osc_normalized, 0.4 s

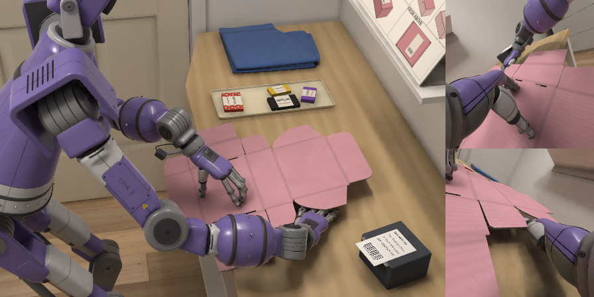R 600 -176 712, 19 29 -94, 63 70 34, 28, tips 55 104 74, 26 140 101, 4 153 102, -17 142 101. L 400 -40 769, 15 -12 -98, -76 62 -19, 94, tips 15 8 124, 21 -101 126, 4 -101 125, -12 -102 122. Base. Camera 143 -1427 2023, 15 78 -61, 98 -18 0

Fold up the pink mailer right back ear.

[0.020, 0.007, 0.032, 0.014, -0.045, 0.029, 0.41, 0.000, 0.000, 0.000, 0.000, 0.000, 0.000, 0.000, 0.000, 0.000, 0.000, 0.000, 0.000, 0.007, -0.009, -0.038, 0.171, 0.218, 0.003, -0.60, 0.004, -0.075, 0.020, -0.001, 0.026, 0.007, -0.002, 0.025, 0.002, 0.000, 0.000, 0.000, 0.000, 0.000, 0.000]
